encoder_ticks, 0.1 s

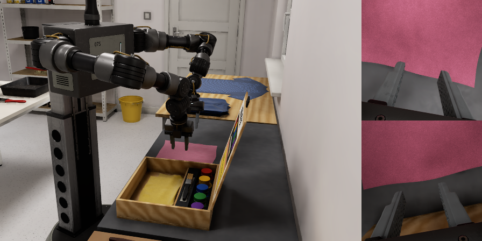R joints 88 4 -110 90 -55 5 67, 475 29 102, -9 26 -96, 94 33 0, 45. L joints 86 56 -111 129 -55 -17 85, 391 268 101, 9 -27 -96, -94 -33 0, 45. Torso joints 733. Base. Camera 1148 -1115 693, -48 81 -34, 86 51 2
3055,2098,795,3073,1421,2103,2810,45,3024,2683,785,3518,1422,1860,3020,45,733,0,0,2048

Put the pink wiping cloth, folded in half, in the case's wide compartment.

3042,2083,794,3062,1425,2093,2813,45,3008,2706,782,3511,1433,1856,2985,45,733,0,0,2048
